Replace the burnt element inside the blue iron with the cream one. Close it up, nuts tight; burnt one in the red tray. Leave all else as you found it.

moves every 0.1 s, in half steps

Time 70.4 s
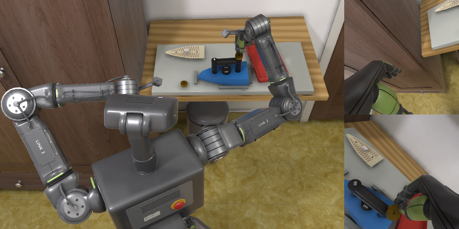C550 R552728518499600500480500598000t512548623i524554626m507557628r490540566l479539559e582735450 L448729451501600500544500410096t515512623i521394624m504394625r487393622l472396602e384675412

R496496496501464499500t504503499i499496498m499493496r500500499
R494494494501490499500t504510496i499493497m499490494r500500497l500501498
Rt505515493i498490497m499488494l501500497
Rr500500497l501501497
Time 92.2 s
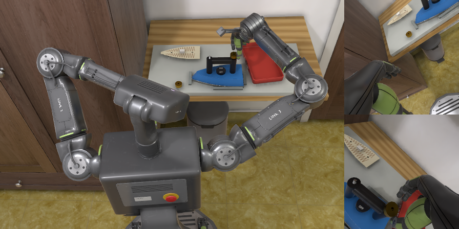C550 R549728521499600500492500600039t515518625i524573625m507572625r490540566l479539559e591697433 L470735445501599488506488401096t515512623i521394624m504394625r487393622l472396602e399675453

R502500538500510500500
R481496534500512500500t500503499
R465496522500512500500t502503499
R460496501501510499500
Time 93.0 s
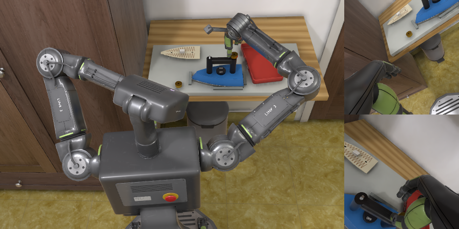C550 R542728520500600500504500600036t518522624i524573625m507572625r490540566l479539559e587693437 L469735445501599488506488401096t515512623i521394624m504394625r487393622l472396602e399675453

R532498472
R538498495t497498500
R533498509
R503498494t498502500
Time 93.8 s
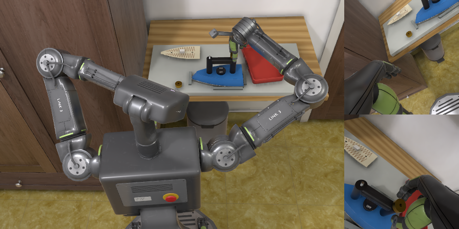C550 R546728516500600500504500600037t515521624i524573625m507572625r490540566l479539559e591696432 L470735445501599488506488401096t515512623i521394624m504394625r487393622l472396602e399675453

hold
R499498499t500505500i500495500m500495500
hold
Rt500505500i500495500m500495500
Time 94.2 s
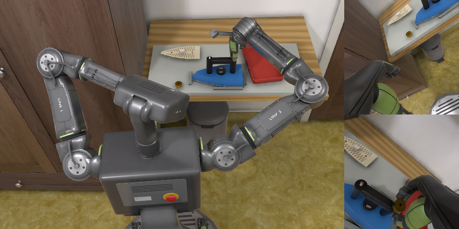C550 R546728516500600500504500600028t515525624i524568625m507568625r490540566l479539559e591696432 L470735445501599488506488401096t515512623i521394624m504394625r487393622l472396602e399675453

Rt500504500i500495500m500495500
Rt500504500i500495500m500495500
Rt500501500i500499500m500499500
Rt501508498i499497499m499497498r500500499
Rt501516496i499493498m499493497r500500497l500500497
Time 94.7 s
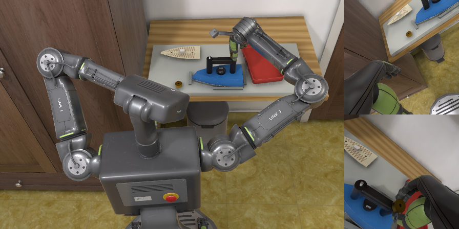C550 R546728516500600500504500600024t515527625i524566626m506566626r490540565l479539559e591696432 L470735446501599488506488401096t515512623i521394624m504394625r487393622l472396602e399675453

Rt502520494i499490497m499490496l501500497
Rr500500497
R499496499500478500500t502519494i499489497m500489496r500500497l501501498
R499496499500438500500l500500498e513520493
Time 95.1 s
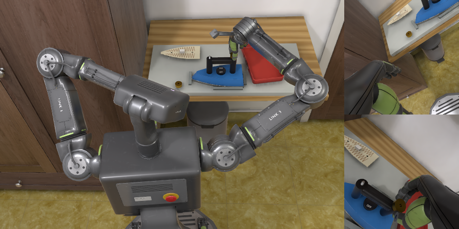C550 R546728516500600500497500600021t515529624i524565625m506566625r491540562l479540556e592697432 L470735445501599488506488401096t515512623i521394624m504394625r487393622l472396602e399675453

R500494500500426500500t501519494r500500497l500500498
R499490499503456500500i498490497l500500498e507522504
Rr499501497l500501498e503514506
R499494499500498500500
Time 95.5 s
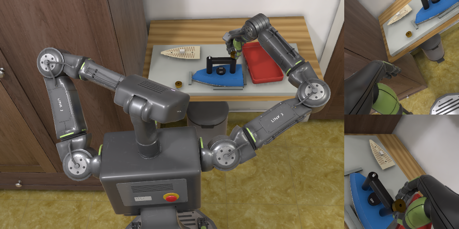C550 R546728516500600500464500593021t515529624i524564625m506565625r490540558l479540553e593701432 L470735446501599488506488401096t515512623i521394624m504394625r487393622l472396602e399675453

hold
Rr500501499l500501499
hold
R497490500
R496470502r500501499l500501499
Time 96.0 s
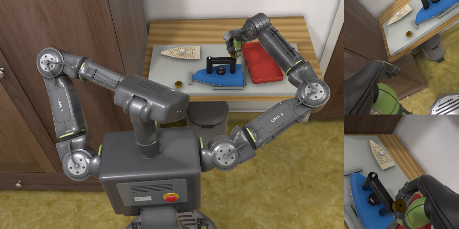C550 R546727516499600500463500593021t515529624i524564625m506565625r490542557l478541552e593701432 L470735445501599488506488401096t515512623i521394624m504394625r487393622l472396602e399675453

R492464512
R484484534
R477514559
R472538576
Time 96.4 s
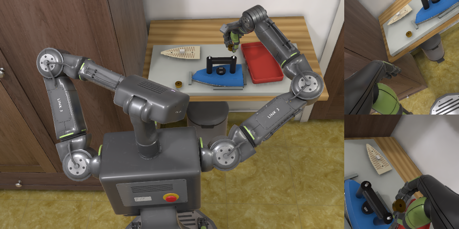C550 R543724523499600500463500593021t515529624i524564625m506565625r490542556l478542551e588697439 L470735445501599488506488401096t515512623i521394624m504394625r487393622l472396602e399675453

R468550583
R465554586e452504565
R465554586e445508566
R468554586e441518568
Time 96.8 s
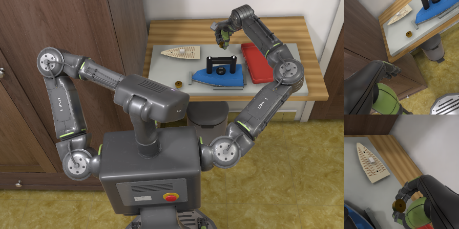C550 R536736542499600499463501593021t515529624i524564625m506565625r490542556l478542551e577698453 L470735446501599488506488401096t515512623i521394624m504394625r487393622l472396602e399675453

R468556586e435526568
R467554584
R469556576
R479558551
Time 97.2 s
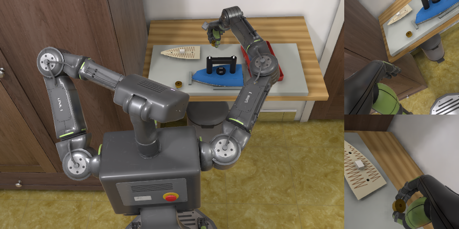C550 R529749561499600499463501593021t515529624i524564625m506565625r490542556l478542551e562706468 L470735446501599488506488401096t515512623i521394624m504394625r487393622l472396602e400674453

R488554527
R496538510
R500524500501500499500t501512497i499494498m500494498
R500514497t500502500i500499500m500499500
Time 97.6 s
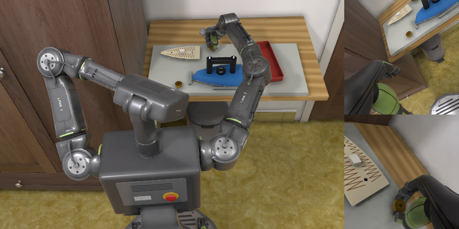C550 R528758565499600500463500593021t515529624i524564625m507565625r490542556l478542551e559711471 L470735445501599488506488401096t515512623i521394624m504394625r487393622l472396602e400674453

R500510497t500498500i500502500m500502500
Rt500497500i500504500m500504500
Rt500495500i500506500m500505500r500499501l500499501
Rt500495500m500504500r500497503l501498504
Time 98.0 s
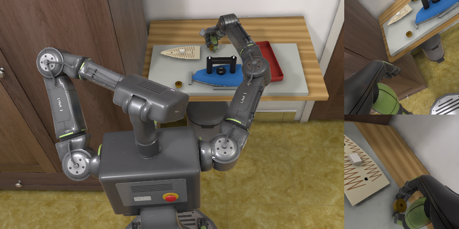C550 R528758565499600500463500593027t514527624i524569625m507569625r490542556l478542551e559712471 L470735445501599488506488401096t515512623i521394624m504394625r487393622l472396602e400675453

Rt501494500r500498506l500499503
Rl501498505
Rt501494501r500500503l500500503
R500498497t501494501i499503501m500503501r500500502l500500503
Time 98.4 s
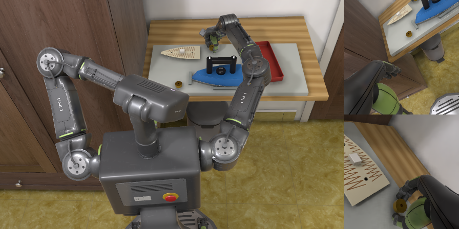C550 R528758565499600500463500593030t515525624i524569625m506571625r490540562l478540556e559712471 L470735446501599488506488401096t515512623i521394624m504394625r487393622l472396602e400675453

R500480497t501493501i499504500r500500502l500500502
R500456492500502500500r500500502
R501426479500506500500t500501500i501500500m500499500r500500502e511456480
R503418459500510500500t499503500i501499500r500500502l501500501e526444470
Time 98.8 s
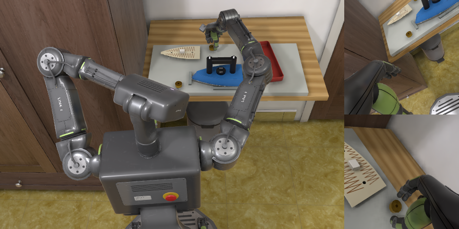C550 R528750563499600500465500594039t516519625i523573625m507573626r490540565l478540558e560707469 L470735446501599488506488401096t515512623i521394624m504394625r487393622l472396602e400675453

R506426436500514500500t499504500e547444454
R508440422500518500500l500499501
R509448415500520500500t500501500
R508450414499520499500
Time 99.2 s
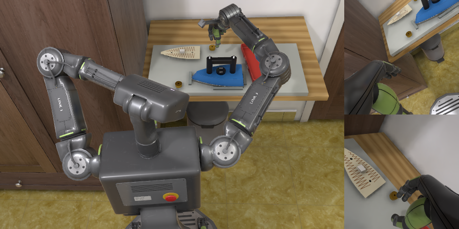C550 R530737548499600500477499597034t515522625i524572625m506572626r490540566l478539560e572696457 L470735445501599488506488401096t515512623i521394624m504394625r487393622l472396602e400674453

R506450415499520499500e538466443
R505452414499522501500e534468441
R506452412499522501500e533474443
R508456416499520499500e527480448
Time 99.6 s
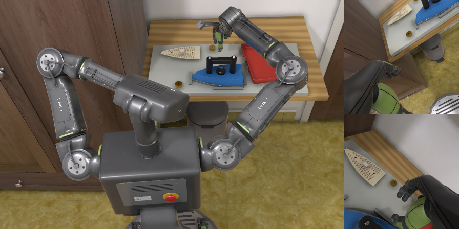C550 R532727529499600501494499600034t515522625i524572625m506572626r490540566l478539560e580689444 L470735446501599488506488401096t515512623i521394624m504394625r487393622l472396602e399675453

R507468429499516499500
R504486446497512500500
R502508469497508500500
R500520486
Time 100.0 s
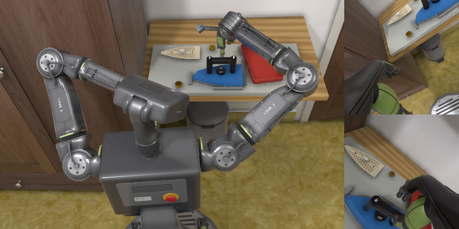C550 R534724517499600500504500600034t515522625i524572625m506572626r490540566l478539560e584688437 L470735445501599488506488401096t515512623i521394624m504394625r487393622l472396602e399675453

R498514496
R497504500
hold
hold
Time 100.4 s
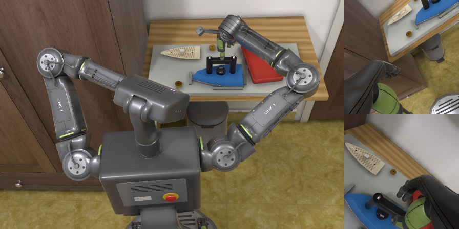C550 R534726517499600500504500600034t515522625i524572625m506572626r490540566l478539560e585689437 L470735446501599488506488401096t515512623i521394624m504394625r487393622l472396602e399675453

R496514496
R494532494
R496538496
R499532499e503506500
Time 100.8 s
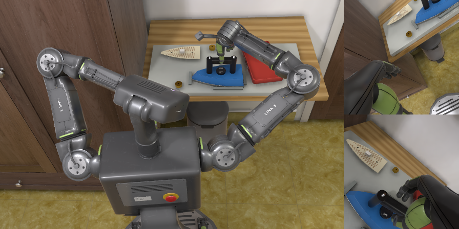C550 R533732516500600500504500600034t515522625i524572625m506572626r490540566l478539560e586691437 L470735445501599488506488401096t515512623i521394624m504394625r487393622l472396602e399675453

R497518500
hold
hold
Rt500505500i500495500m500494500
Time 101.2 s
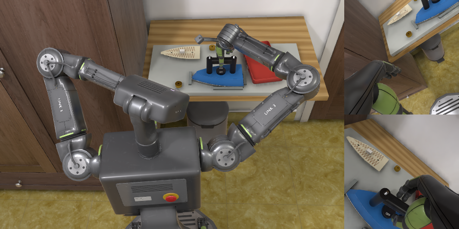C550 R533735516499600500504500600034t515522625i524572625m506572626r490540566l478539560e586691437 L470735445501599488506488401096t515512623i521394624m504394625r487393622l472396602e399675453

hold
Rt500505500i500495500m500494500
Rt500505500i500495500m500499499
Rt500505500i500495500
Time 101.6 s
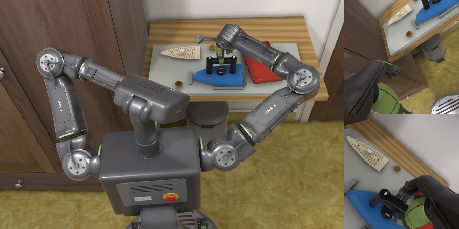C550 R533735516499600500504500600022t515528625i524566625m507566626r490540566l478539560e586691437 L470735446501599488506488401096t515512623i521394624m504394625r487393622l472396602e399675453

Rt500505500i499500500
Rt500505498i499497499m500497499
Rt502517494i498490497m499491497r500501498l501501498
Rt503528488i498483494m499485494r500500497
Rt504531487i498482494m499485494r500500497l501501497
Rt504531486r500500497
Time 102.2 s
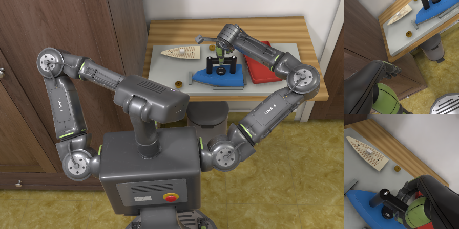C550 R533735516499600500504500600017t515532624i524564625m506564624r490540563l479540557e586691437 L470735446501599488506488401096t515512623i521394624m504394625r487393622l472396602e399675453

Rr500500497l500500498
Rr500500497l500500498
Rr500500497l500500498
hold
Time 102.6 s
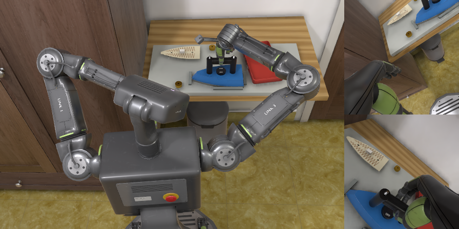C550 R533735516499600500504500600017t515532624i524564625m506564625r490540559l479540554e586691437 L470735445501599488506488401096t515512623i521394624m504394625r487393622l472396602e399675453

R499496499m499485494r500501497l500501498
R499488499
R499476499
R497456497t503530487r499501499l500501498
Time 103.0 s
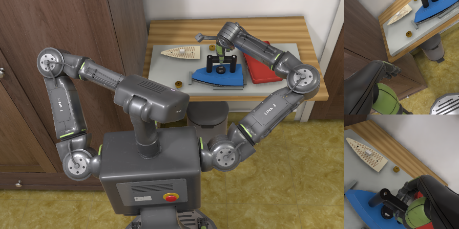C550 R533732516499600500504500600017t515532624i524564625m505564625r490541557l478541552e586691437 L470735446501599488506488401096t515512623i521394624m504394625r487393622l472396602e399675453

R497436497
R499414499
R499402499m500485493r500502499e479464496
R497400497e476462496
